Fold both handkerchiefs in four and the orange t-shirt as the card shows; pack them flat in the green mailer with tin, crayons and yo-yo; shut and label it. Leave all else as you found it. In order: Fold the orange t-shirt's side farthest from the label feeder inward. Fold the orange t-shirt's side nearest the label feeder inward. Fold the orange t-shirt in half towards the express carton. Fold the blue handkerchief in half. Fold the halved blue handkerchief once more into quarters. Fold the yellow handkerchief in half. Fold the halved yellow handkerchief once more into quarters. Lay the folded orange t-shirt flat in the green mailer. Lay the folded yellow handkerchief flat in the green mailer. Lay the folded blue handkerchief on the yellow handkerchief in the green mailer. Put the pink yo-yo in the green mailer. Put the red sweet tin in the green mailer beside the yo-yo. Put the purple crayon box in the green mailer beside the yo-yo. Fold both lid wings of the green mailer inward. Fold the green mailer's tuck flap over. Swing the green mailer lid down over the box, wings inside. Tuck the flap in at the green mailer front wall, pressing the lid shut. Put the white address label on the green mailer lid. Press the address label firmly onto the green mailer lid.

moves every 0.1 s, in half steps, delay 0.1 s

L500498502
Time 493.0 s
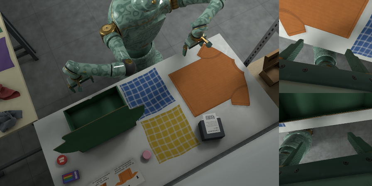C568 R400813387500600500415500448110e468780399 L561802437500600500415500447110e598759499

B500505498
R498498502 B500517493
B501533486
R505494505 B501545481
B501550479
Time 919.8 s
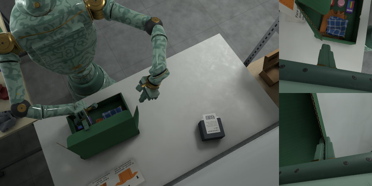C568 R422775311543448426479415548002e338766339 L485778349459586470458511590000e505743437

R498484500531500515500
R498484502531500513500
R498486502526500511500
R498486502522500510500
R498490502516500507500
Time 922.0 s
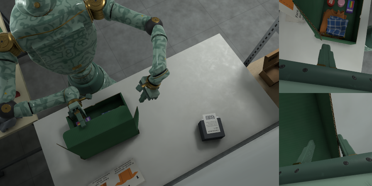C568 R421770312549488414495401511059e331754334 L485778349459586470458511590000e505743437

R489484520500500500509 L494498503502492500500
R483488532 L495498505504490499500
R477492541500500498504 L493500505504488499517
R471494552504500499500e489522506 L493498505504488499500
R468496559510500500503e489526508 L493498505504488499523
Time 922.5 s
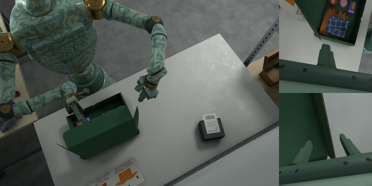C568 R417768320549489414495401510072e329757334 L484778350462587469451509586012e505743438

R472498546520500500500e487522506 L493498505504488499500
R478498522529500501500 L493500505506488499507
R481500510533500500500 L494500503506488499500
R479502506533500500505 L492498501504488497508
R474502503533500502500 L492498503504488497500
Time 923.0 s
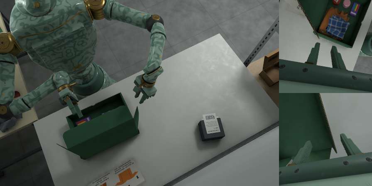C568 R411767328550510414496401486080e324761336 L482778351467589469441506581038e506741439

R471502499535498502500e467484498 L493498505506486499506
R471502495535498502500e460476495 L492500503506486499500
R468502494535498502505e459474499 L494500501504488499506
R468502494535500502500e455472498 L494498501504488499500
R468502492535500502500 L494498501504488499506
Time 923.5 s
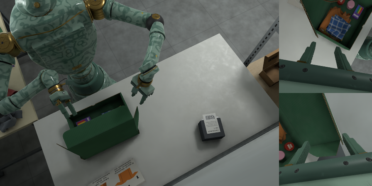C568 R403768328550538422498411455085e314757335 L481777351472591469431503573050e506740440

R468504490535498502500 L494500499504488499500
R469504487535498502505 L494500499504488499507
R471504487535500502500 L494498501504488499500
R473502487535504502503 L496498501502488498507
R473504487533508502500 L496500499502486498500
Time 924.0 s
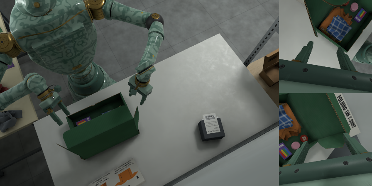C568 R394769325550562439499430428093e301749337 L479777351476592470423501564070e506738439

R473508485529510503500 L494500499504484499506
R470512483529512503500 L494500499504486499500
R466514482531512504505 L494500499504488499506
R468516481533512504500 L494498499502488500500
R470516481533512504500 L494498499502488498506
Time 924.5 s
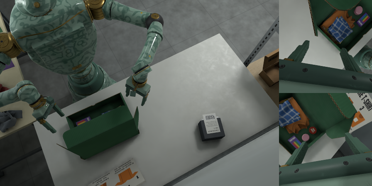C568 R386772320542579456492455411098e294745338 L478778351481593470416500554082e505737438

R472516483531512502500 L496500499504488497500
R477516484531514502504 L494500499504488499507
R483516483531516504500 L494498499502486500500
R490514481529518505500 L496498499502486500506
R499512472527520505500 L496500499502488500500
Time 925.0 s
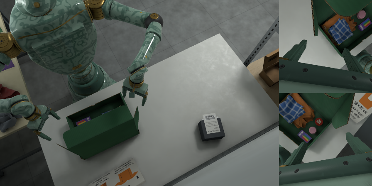C568 R380777315535591477480483403102e292743339 L476777350486594470409500542101e505735436

R507510462525522504500 L496500499504488497503
R510508466519518503500 L496500499504490499500
R508506478513512502500 L496500501502494500500
R502502491
L500498502
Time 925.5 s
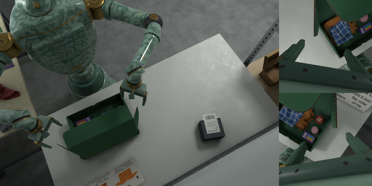C568 R382779307529595490466500406102e299742336 L475778350489595471406500534104e504734435

hold
R500500500
R502500500 L498500498
R512500500 L494500487
R526500497 L487502474
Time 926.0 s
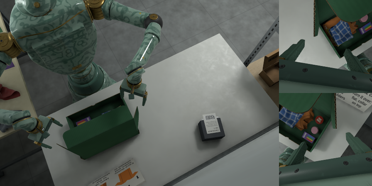C568 R382779307530595489466500406102e300742336 L475778349489595471406500535104e504734434

R541500492 L480502459
R551498491 L475500454
R546498498 L473500462
R534498506500500500500 L475498476
R521498512 L478498492
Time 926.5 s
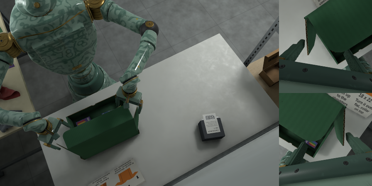C568 R394779306529595490466500406102e310742333 L469778339489595472406500535104e498734424

R513498516 L478498502
R512498520 L478498504
R512498520 L476498504
R512500520 L476498502
R512500520 L474500505
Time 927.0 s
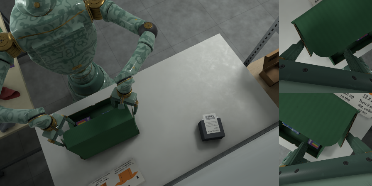C568 R397779310529595489466500406103e313742333 L463778339490595471406500534104e497733422

R512500520 L476500504
R509500517 L480500504
hold
hold
R501498504
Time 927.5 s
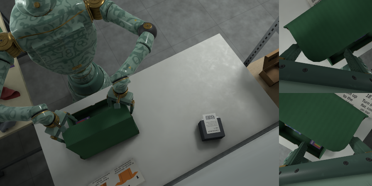C568 R399780313529595489465500406103e315742333 L460779339490595471406500534104e496733421

hold
hold
hold
R496502513 L492502512
R490506524 L486506523
R485512539 L481512538
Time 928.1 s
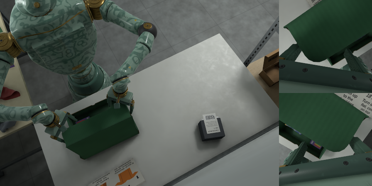C568 R399780314529595489465500406103e314742333 L459779340490595471406500534104e497733422

R479518551 L475518551
R474528560 L470528560
R471536564 L467536565
R471542564 L467542565
R473548562 L470548560
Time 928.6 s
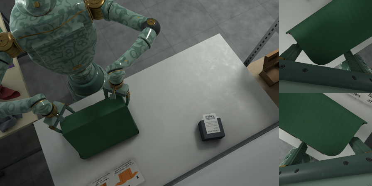C568 R393786327529595488465499406103e306744334 L453785354490595470406501534104e501735429

R474554560 L472554558
R478558555 L473558554
R480560548 L476560547
R481558540 L479560542
R484558535 L482558536
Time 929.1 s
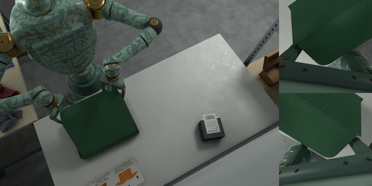C568 R386800342529595489465499406103e300751337 L446799368490595470406501534104e504742436

R487554529 L485554531
R490546522 L488546525
R493536518 L491538518
R494526513 L494528511
R496520509 L497518507500500500500
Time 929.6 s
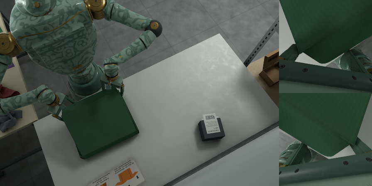C568 R383813349529595489465500406103e297759340 L443812376490595471406500534104e504750438

L497510505
R500504502
hold
hold
R500500500500498500487 L500500500500500502490
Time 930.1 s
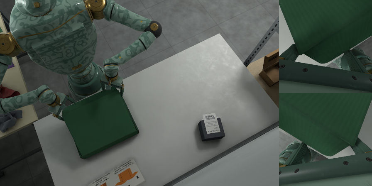C568 R382816350529595489465500406103e296760341 L443815376490595470406501534104e504752439

R497504496 L504502499500500502490
R494508491500500500477 L510506498500502500490
R494510487 L514510497500502500480
R494510487500500498487 L514512497500500502476
R494512489 L514512499
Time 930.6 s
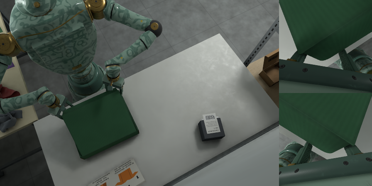C568 R381817348529595489465499406063e295761342 L445816376490595471406500534063e504752440

R494512489502498500489 L512512500500500500490
R494512489 L512514498500500500490
R494514491500500500492 L510514498500500500491
R495514493 L508512499
R495512495 L506512501
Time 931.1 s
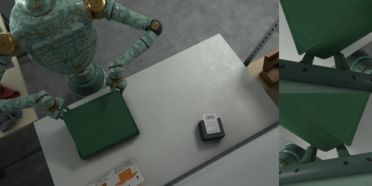C568 R379821345529595489466500406043e292762343 L448820376490595471406500534044e505754443

R498512498 L504512501
R498512500 L502512502
R498508500
R498504500500500500497 L500504500500500500497
hold
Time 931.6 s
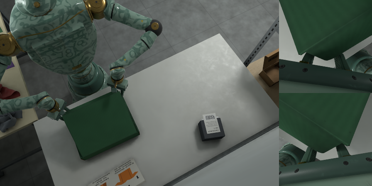C568 R379824345529595489466499406043e292763344 L449822376490595470406501534044e505755444

R500500500
hold
hold
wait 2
R502500500
hold
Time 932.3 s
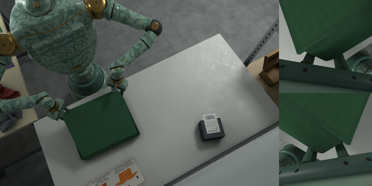C568 R378824345529595489466499406040e291763344 L449823376490595470406500534041e505756444

hold
hold
hold
R496500501502500502505 L501498504500500500505
R479500506 L508498521
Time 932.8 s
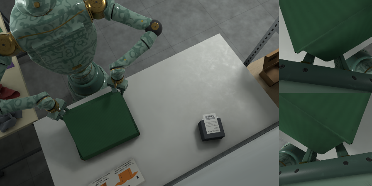C568 R379824345529595489466500406040e292763344 L449823376490595470406500534041e505756444

R459494512500500500510 L515494540502502500507
R449468511502504502500 L515480546502506498500
R448442503505510503505 L511462539501512496506e514466530
R465422496507510505500 L506438521503518493500
R484410491507510505506 L503418508505522493504
